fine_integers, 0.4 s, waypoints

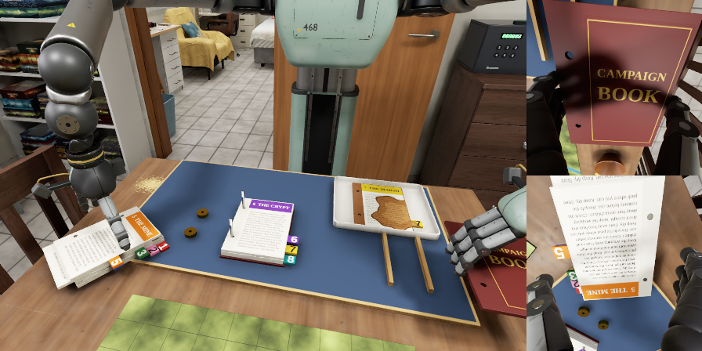R 581 -430 77, 0 -1 -100, -62 -78 1, 126, tips 0 -89 137, 23 85 140, 0 85 140, -23 86 139. L 615 293 120, 0 -4 -100, 4 100 -4, 126, tips 0 79 144, 23 -72 146, 0 -71 146, -23 -72 146. Base. Camera 1013 -24 506, -83 -15 -54, -17 99 -1
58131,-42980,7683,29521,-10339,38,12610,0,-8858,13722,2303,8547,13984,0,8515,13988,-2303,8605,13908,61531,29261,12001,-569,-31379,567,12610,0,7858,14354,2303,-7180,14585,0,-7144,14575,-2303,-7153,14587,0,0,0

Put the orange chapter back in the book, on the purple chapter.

58055,-42930,4619,29521,-10336,39,12398,0,-7106,14458,2303,6768,14644,0,6827,14644,-2303,6902,14636,61512,29244,12048,-570,-31379,578,11739,0,5834,15045,2303,-6267,14868,0,-6022,14884,-2303,-6189,14870,-3,6,2
